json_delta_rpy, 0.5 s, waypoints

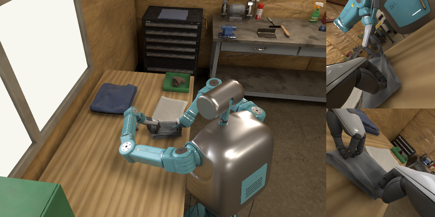R 431 -23 859, 0 0 -100, 88 -48 0, 0, tips 16 42 122, 23 56 125, 4 55 124. L 528 97 847, -7 -16 -98, 36 92 -18, 0, tips 15 -41 124, 21 -53 126, 4 -53 126. Base. Camera -405 724 1979, 62 -46 -64, -59 -81 1

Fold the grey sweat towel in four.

{"right": {"position": {"x": -2.2, "y": 1.1, "z": -1.0}, "rotation": {"roll": 0.0, "pitch": 0.1, "yaw": 0.4}, "grip": 0.07, "thumb": {"thumb_x": -1.1, "thumb_y": -7.9, "thumb_z": 2.4}, "index": {"index_x": -1.6, "index_y": 3.6, "index_z": 0.4}, "middle": {"middle_x": -0.3, "middle_y": 4.9, "middle_z": 1.1}}, "left": {"position": {"x": 0.6, "y": 0.2, "z": -0.3}, "rotation": {"roll": 0.1, "pitch": 0.0, "yaw": 0.0}, "grip": 0.06, "thumb": {"thumb_x": 0.0, "thumb_y": 5.2, "thumb_z": 1.3}, "index": {"index_x": 0.0, "index_y": -4.0, "index_z": 0.0}, "middle": {"middle_x": 0.0, "middle_y": -4.2, "middle_z": -0.1}}}
